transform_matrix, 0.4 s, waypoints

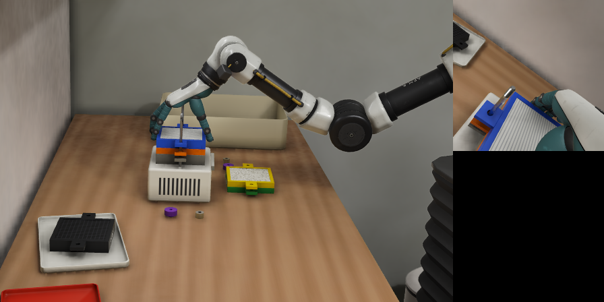R 657 -379 132, 2 3 -100, 98 -18 2, 96, tips 15 -19 120, 21 108 123, 4 106 125, -13 106 121, -28 102 103. Base. Camera 948 1258 623, -23 -93 -30, -97 22 5
matrix: 0.180 0.983 0.023 0.657 0.983 -0.180 0.029 -0.379 0.033 0.017 -0.999 0.132; gripper: 0.096; thumb: 0.015 -0.019 0.120; index: 0.021 0.108 0.123; middle: 0.004 0.106 0.125; ring: -0.013 0.106 0.121; little: -0.028 0.102 0.103
base: 0.000 0.000 0.000

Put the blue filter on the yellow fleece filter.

matrix: 0.180 0.983 0.021 0.657 0.983 -0.181 0.030 -0.379 0.033 0.015 -0.999 0.133; gripper: 0.092; thumb: 0.016 0.024 0.126; index: 0.020 0.089 0.126; middle: 0.004 0.098 0.125; ring: -0.013 0.102 0.122; little: -0.028 0.103 0.103
